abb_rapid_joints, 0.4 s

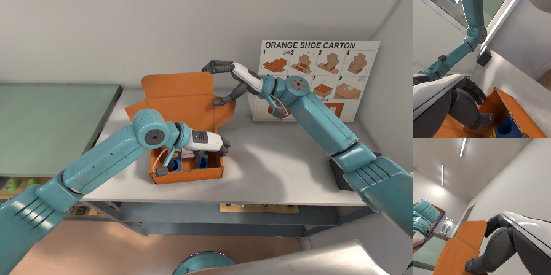R joints 41 35 -28 91 129 -46 -58, 540 -92 1039, 13 87 -47, 38 40 84, 66, tips 15 6 125, 21 87 126, 4 87 126. L joints 53 17 -61 105 61 -60 -29, 424 -79 887, 20 -21 -96, 7 98 -20, 32, tips 15 -24 124, 20 -71 125, 4 -70 125. Torso joints 283. Base. Head -10 52. Camera 150 -13 1331, 61 -11 -79, -17 -99 0
T_ROB_R: MoveAbsJ [41.4,34.7,-27.7,91.3,129.3,-46.0,-58.1], vmax, fine, tool0;
T_ROB_R: g_MoveTo 66.1;
T_ROB_R: Set_thumb [15.2,6.0,124.6];
T_ROB_R: Set_index [21.3,87.1,125.6];
T_ROB_R: Set_middle [3.8,87.1,125.6];
T_ROB_L: MoveAbsJ [53.2,17.3,-60.8,104.5,60.7,-60.1,-29.4], vmax, fine, tool0;
T_ROB_L: g_MoveTo 32.1;
T_ROB_L: Set_thumb [15.2,-23.8,124.2];
T_ROB_L: Set_index [20.4,-71.3,125.1];
T_ROB_L: Set_middle [4.2,-70.4,125.0];
Set_torso [283.2];
Set_base [0.0,0.0,0.0];
Set_head [-9.9,52.0];

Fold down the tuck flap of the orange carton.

T_ROB_R: MoveAbsJ [40.5,30.7,-23.1,88.6,129.6,-55.3,-74.9], vmax, fine, tool0;
T_ROB_R: g_MoveTo 65.8;
T_ROB_R: Set_thumb [15.3,6.1,124.6];
T_ROB_R: Set_index [21.3,87.3,125.6];
T_ROB_R: Set_middle [3.8,87.3,125.6];
T_ROB_L: MoveAbsJ [53.1,17.1,-61.6,103.4,60.0,-60.6,-29.6], vmax, fine, tool0;
T_ROB_L: g_MoveTo 30.9;
T_ROB_L: Set_thumb [15.4,-23.7,124.2];
T_ROB_L: Set_index [22.5,-68.2,125.4];
T_ROB_L: Set_middle [4.5,-70.5,125.1];
Set_base [-0.1,0.1,0.0];
Set_head [-9.8,52.0];
